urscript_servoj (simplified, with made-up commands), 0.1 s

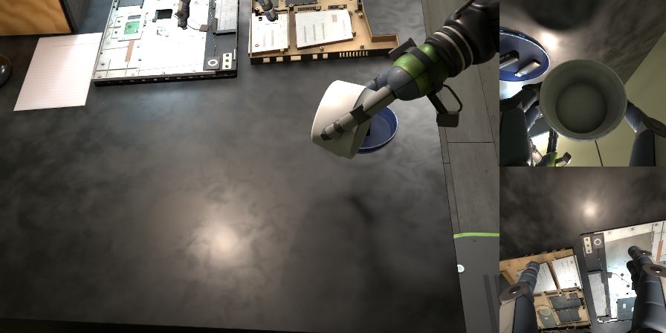R joints 0 39 36 0 -115 0, 600 -221 119, 0 0 -100, 100 0 0, 126, tips 0 -75 146, 12 74 147, -12 74 147. L joints -64 -8 83 -74 -96 -31, 405 14 111, 76 2 -65, 32 86 40, 92, tips 0 55 146, 12 -55 147, -12 -53 147. Torso joints 740. Camera 414 640 720, 14 -65 -74, -99 -10 -10
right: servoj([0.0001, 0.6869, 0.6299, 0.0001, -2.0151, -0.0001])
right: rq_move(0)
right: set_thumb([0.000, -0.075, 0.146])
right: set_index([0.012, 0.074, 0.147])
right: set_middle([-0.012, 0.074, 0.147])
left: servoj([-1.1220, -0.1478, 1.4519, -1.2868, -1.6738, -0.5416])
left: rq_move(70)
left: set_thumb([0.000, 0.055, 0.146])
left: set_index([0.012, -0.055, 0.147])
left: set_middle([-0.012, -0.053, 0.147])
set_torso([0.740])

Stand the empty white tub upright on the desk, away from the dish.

left: servoj([-1.0659, -0.2056, 1.5444, -1.3024, -1.5801, -0.8910])
left: rq_move(100)
left: set_thumb([0.000, 0.046, 0.146])
left: set_index([0.012, -0.046, 0.147])
left: set_middle([-0.012, -0.047, 0.147])
